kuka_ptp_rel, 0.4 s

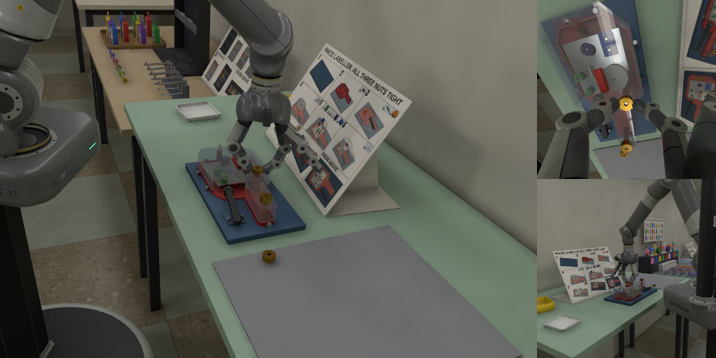R joints -25 19 -10 113 -10 56 -15, 522 139 946, 0 0 -100, 97 23 0, 20, tips 0 -24 175, 30 125 157, 0 20 178, -30 126 155. Torso joints 719. Base. Camera 608 -770 1450, -6 86 -51, 99 12 9

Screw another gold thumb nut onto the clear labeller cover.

PTP_REL {A1 -8.88, A2 0.96, A3 -10.45, A4 -0.18, A5 4.81, A6 0.72, A7 40.82}
GRIP(4.9)
